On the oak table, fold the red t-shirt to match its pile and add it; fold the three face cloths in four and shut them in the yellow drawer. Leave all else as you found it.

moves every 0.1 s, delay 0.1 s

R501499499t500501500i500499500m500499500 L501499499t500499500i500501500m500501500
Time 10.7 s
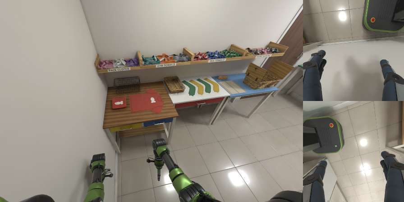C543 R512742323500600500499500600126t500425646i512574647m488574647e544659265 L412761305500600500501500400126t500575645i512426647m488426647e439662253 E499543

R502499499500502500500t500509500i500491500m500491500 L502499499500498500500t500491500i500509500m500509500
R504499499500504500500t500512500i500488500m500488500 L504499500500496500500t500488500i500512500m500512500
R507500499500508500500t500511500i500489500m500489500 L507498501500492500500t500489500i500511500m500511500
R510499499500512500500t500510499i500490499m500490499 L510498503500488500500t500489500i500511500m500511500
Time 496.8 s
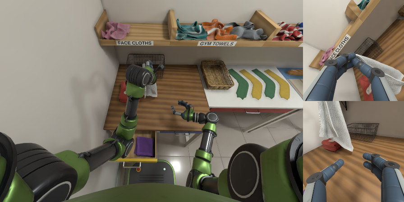C557 R547671356448531580584500554046t500468645i512531647m488531647e555653242 L501607385502527596556580476000t500503645i512497647m488495647e465643285 E500557

hold
hold
hold
hold
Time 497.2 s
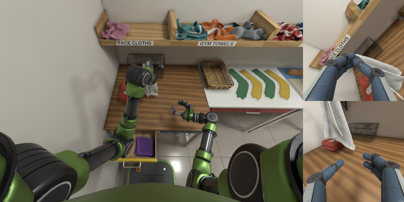C557 R547671356448531580584500554046t500468645i512531647m488531647e555653242 L501607385502527596556580476000t500503645i512497647m488495647e465643285 E500557

hold
hold
hold
hold
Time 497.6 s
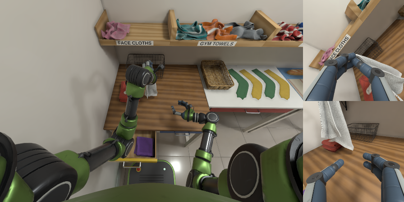C557 R547671356448531580584500554046t500468645i512531647m488531647e555653242 L501607385502527596556580476000t500503645i512497647m488495647e465643285 E500557

hold
hold
hold
hold
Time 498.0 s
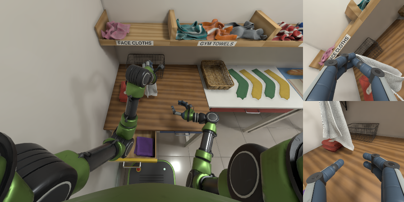C557 R547671356448531580584500554046t500468645i512531647m488531647e555653242 L501607385502527596556580476000t500503645i512497647m488495647e465643285 E500557

hold
hold
hold
hold
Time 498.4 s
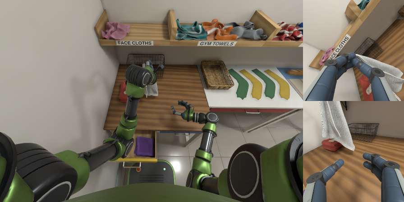C557 R547671356448531580584500554046t500468645i512531647m488531647e555653242 L501607385502527596556580476000t500503645i512497647m488495647e465643285 E500557

hold
hold
hold
hold
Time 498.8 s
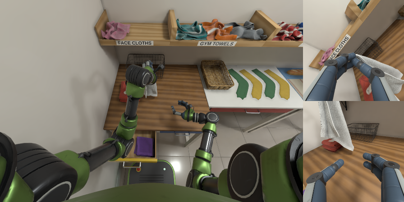C557 R547671356448531580584500554046t500468645i512531647m488531647e555653242 L501607385502527596556580476000t500503645i512497647m488495647e465643285 E500557

hold
hold
hold
hold
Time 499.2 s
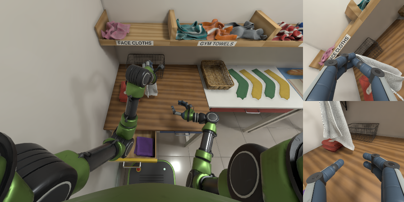C557 R547671356448531580584500554046t500468645i512531647m488531647e555653242 L501607385502527596556580476000t500503645i512497647m488495647e465643285 E500557

hold
hold
hold
hold
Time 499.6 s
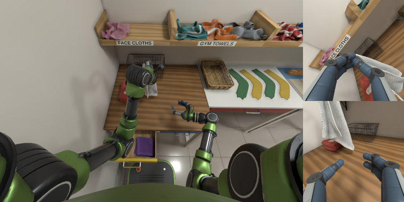C557 R547671356448531580584500554046t500468645i512531647m488531647e555653242 L501607385502527596556580476000t500503645i512497647m488495647e465643285 E500557

hold
hold
hold
hold
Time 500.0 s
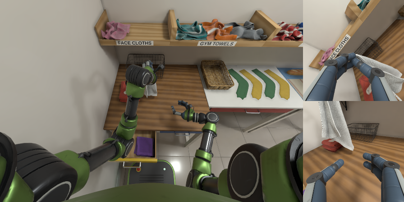C557 R547671356448531580584500554046t500468645i512531647m488531647e555653242 L501607385502527596556580476000t500503645i512497647m488495647e465643285 E500557

hold
hold
hold
hold
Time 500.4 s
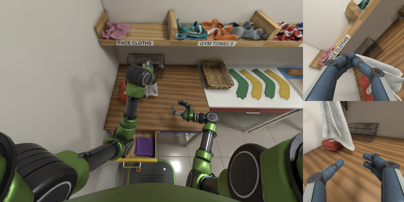C557 R547671356448531580584500554046t500468645i512531647m488531647e555653242 L501607385502527596556580476000t500503645i512497647m488495647e465643285 E500557

hold
hold
hold
hold
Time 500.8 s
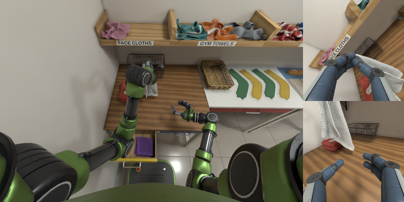C557 R547671356448531580584500554046t500468645i512531647m488531647e555653242 L501607385502527596556580476000t500503645i512497647m488495647e465643285 E500557

hold
hold
hold
hold
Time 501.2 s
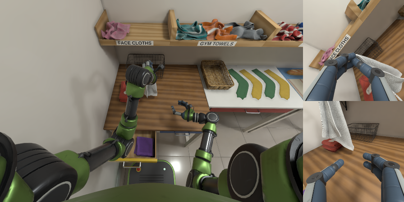C557 R547671356448531580584500554046t500468645i512531647m488531647e555653242 L501607385502527596556580476000t500503645i512497647m488495647e465643285 E500557

hold
hold
hold
R498498504501498500500t500505500i500495500m500495500
R496497510501497501500
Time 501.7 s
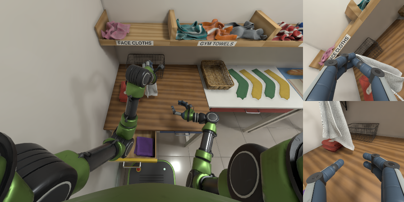C557 R547671356448531580584500555046t500468645i512531647m488531647e555653242 L501607385502527596556580476000t500503645i512497647m488495647e465643285 E500557

R493495517502494502500t500505500i500495500m500495500
R490494523503492502500
R487493527503491503500t500510497i500492498m500492498
R484493529503490503500t500504499i500497499m500497499
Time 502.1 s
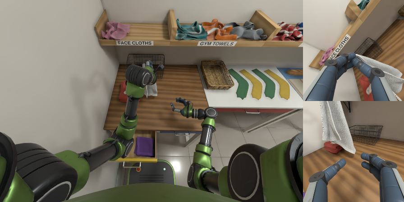C557 R544669363442528576579500561035t500473645i512526647m488526647e558653249 L501607385502527596556580476000t500503645i512497647m488495647e465643285 E500557

R482493527503489503500t500509497i500493498m500492498
R481494526504488503500t500496502i500502501m500502501
R480495523504489503500t500496502
R479496521504489504500
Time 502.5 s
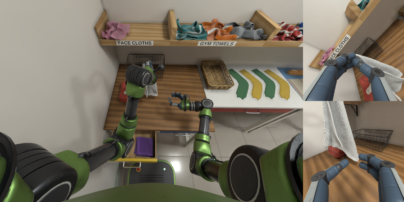C557 R538667372431523569571501571025t500479644i512521646m488521646e562651262 L501607384502527596556580476000t500503645i512497647m488495647e465643284 E500557

R478497517504489504500
R477497515504489503500
R475498511503489503500
R474499509502490502500
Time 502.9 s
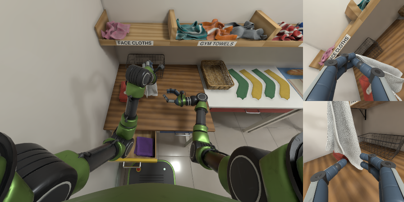C557 R530666379421516559560500580032t500475646i512523646m488524647e564648274 L501607384502527596556580476000t500503645i512497647m488495647e465643284 E500557

R472500507501490502500
R471501506501491501500
R471501505501491501500
R473502504501492501500
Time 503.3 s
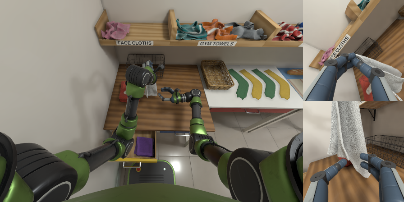C557 R520667381414513550550500586032t500475646i512523646m488524647e563645283 L501607384502527596556580476000t500503645i512497647m488495647e465643284 E500557

R477502502500494501500
R482501501500495500500
R490500499500497500500
R495499499
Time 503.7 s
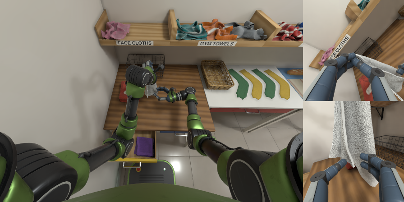C557 R512668382411512543544500590032t500475646i512523646m488524647e562643289 L501607384502527596556580476000t500503645i512497647m488495647e465643284 E500557

hold
hold
hold
hold
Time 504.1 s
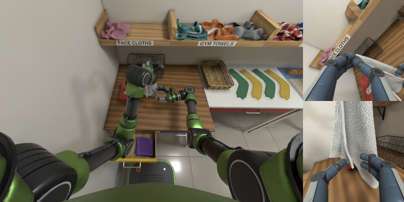C557 R512668382410512543543500590032t500475646i512523646m488524647e561642290 L501607384502527596556580476000t500503645i512497647m488495647e465643284 E500557

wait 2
Rt500505500i500496500m500496500
Rt500506500m500495500
Ri500495500m500495500
Rt500506500i500495500m500495500
Rt500506500i500495500m500495500
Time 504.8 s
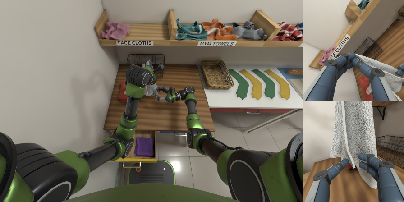C557 R512668382410512543543500590022t500480646i512519646m488519647e561642290 L501607384502527596556580476000t500503645i512497647m488495647e465643284 E500557

Rt500506500i500495500m500495500
Rt500506500i500495500m500495500
Rt500506500i500495500m500495500
Rt500506500i500495500m500495500
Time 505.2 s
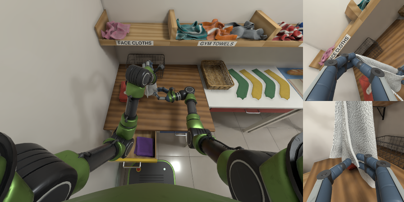C557 R512668382410512543543500590010t500487646i512514646m488514647e561642290 L501607384502527596556580476000t500503645i512497647m488495647e465643284 E500557

Rt500506500i500495500m500495500
Rt500506500i500495500m500495500
Rt500506500i500495500m500494500
Rt500507499i500494499m500494499
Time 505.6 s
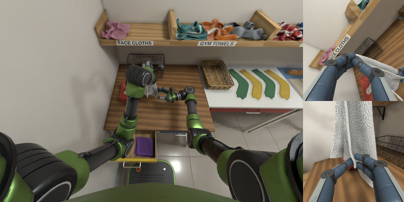C557 R512668382410512543543500590001t500492647i512510647m488510647e561642290 L501607384502527596556580476000t500503645i512497647m488495647e465643284 E500557

Rt500502499i500493499m500492499
Rt500502498i500494499m500491499
Rt500511495i500492496m500492496
Rt500524488i500484492m500484492
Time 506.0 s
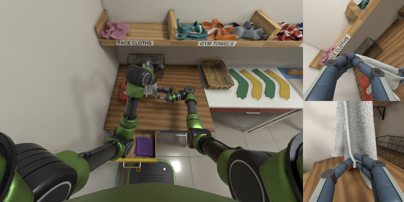C557 R512668382410512543543500590000t500490648i512509648m488507649e561642290 L501607384502527596556580476000t500503645i512497647m488495647e465643284 E500557

Rt500534479i500476487m500477486
Rt500535477i500474486m500473485
Rt500533478
Rm500474485
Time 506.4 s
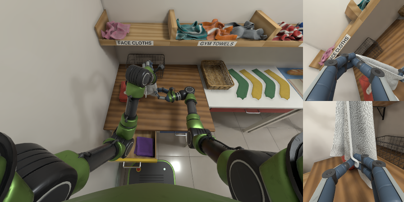C557 R512668382410512543543500590000t500496646i512508647m488508648e561642290 L501607384502527596556580476000t500503645i512497647m488495647e465643284 E500557

Rt500531479
hold
hold
hold
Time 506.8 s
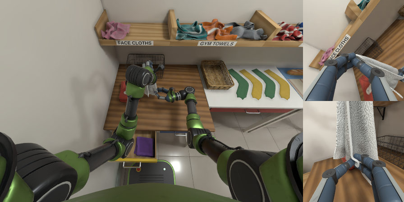C557 R512668382410512543543500590000t500496646i512508647m488508648e561642290 L501607384502527596556580476000t500503645i512497647m488495647e465643284 E500557

hold
hold
hold
hold
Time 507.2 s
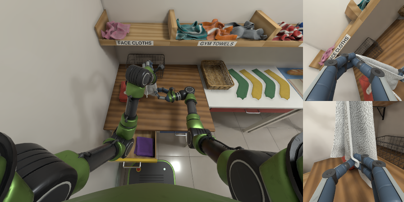C557 R512668382410512543543500590000t500496646i512508647m488508648e561642290 L501607384502527596556580476000t500503645i512497647m488495647e465643284 E500557

hold
hold
hold
hold
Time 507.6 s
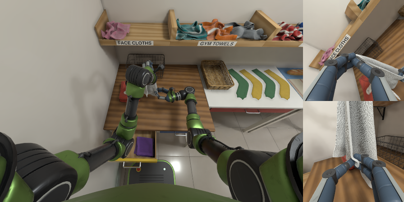C557 R512668382410512543543500590000t500496646i512508647m488508648e561642290 L501607384502527596556580476000t500503645i512497647m488495647e465643284 E500557

hold
hold
hold
hold
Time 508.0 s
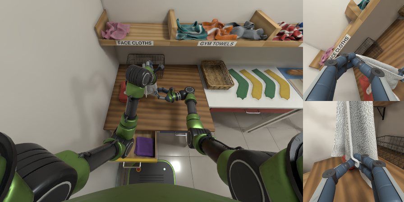C557 R512668382410512543543500590000t500496646i512508647m488508648e561642290 L501607384502527596556580476000t500503645i512497647m488495647e465643284 E500557

hold
hold
hold
hold
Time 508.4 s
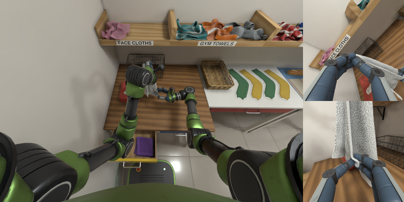C557 R512668382410512543543500590000t500496646i512508647m488508648e561642290 L501607384502527596556580476000t500503645i512497647m488495647e465643284 E500557

hold
R503498498502501499500 L499499498
R506496497503502498500 L498499498500501501500
R510493496505504496500 L496499498500502502500
R513490495506506494500 L495499497501502503500
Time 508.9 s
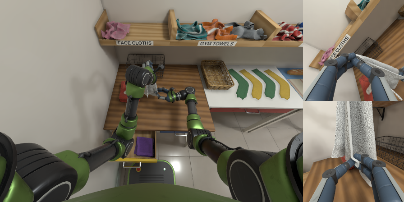C557 R513667382411512544544498590000t500496646i512508647m488508648e561643289 L501607384503527596556580476000t500503645i512497647m488495647e465644284 E500557

R516488494508507493500 L494499496501502504500
R518487493509507493500 L493500495500502504500
R518487492509507493500 L493500495500503504500
R518487492509508492500 L494501495500503504500
